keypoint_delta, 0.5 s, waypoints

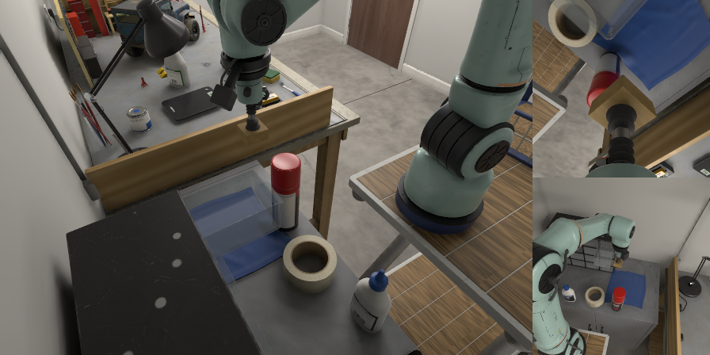R -37 311 447, 1 100 0, -100 1 5, 0. Camera 647, -3 69 72, 100 5 0

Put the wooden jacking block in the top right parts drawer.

R494501403499500502499500501
